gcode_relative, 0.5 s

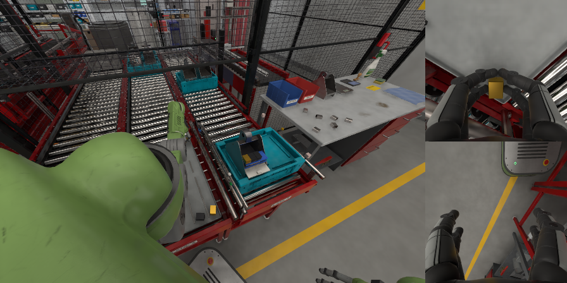R 355 -291 43, 0 0 -100, 0 100 0, 126, tips 18 -74 147, 18 74 147, -18 74 147, -18 -74 147. L 447 662 40, 0 0 -100, -20 98 0, 0, tips 18 10 143, 18 -5 141, -18 -20 146, -18 20 146. Base. Head 43 46. Camera 92 57 727, 51 47 -72, 68 -73 0

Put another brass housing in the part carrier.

T2 G91 G1 X-38.9 Y-37.3 Z29.3 A0.3 B0.4 C5.5 S0.0
